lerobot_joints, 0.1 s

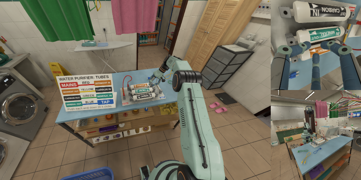R joints 17 57 45 30 83 -87, 640 -78 121, -1 50 -87, 45 78 44, 26, tips 0 -21 147, 18 11 147, -18 11 146. Torso joints 293. Base. Head -12 46. Camera 50 194 686, 68 -14 -72, -20 -98 0
{"j1.pos": 17.3, "j2.pos": 57.2, "j3.pos": 44.8, "j4.pos": 30.3, "j5.pos": 82.9, "j6.pos": -87.4, "grip.pos": 18, "thumb_x.pos": 0.0, "thumb_y.pos": -21.4, "thumb_z.pos": 146.8, "index_x.pos": 18.1, "index_y.pos": 10.5, "index_z.pos": 146.8, "middle_x.pos": -18.3, "middle_y.pos": 10.6, "middle_z.pos": 146.2, "t1.pos": 292.9, "forward.pos": 0.0, "left.pos": 0.0, "turn_left.pos": 0.0, "pan.pos": -11.5, "tilt.pos": 45.8}

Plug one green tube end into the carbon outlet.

{"j1.pos": 17.0, "j2.pos": 55.5, "j3.pos": 45.4, "j4.pos": 20.6, "j5.pos": 83.0, "j6.pos": -85.0, "grip.pos": 19, "thumb_x.pos": 0.0, "thumb_y.pos": -21.0, "thumb_z.pos": 146.1, "index_x.pos": 18.7, "index_y.pos": 10.5, "index_z.pos": 146.3, "middle_x.pos": -18.3, "middle_y.pos": 10.7, "middle_z.pos": 146.2, "t1.pos": 292.9, "forward.pos": 0.2, "left.pos": 0.0, "turn_left.pos": 0.0, "pan.pos": -11.5, "tilt.pos": 45.8}
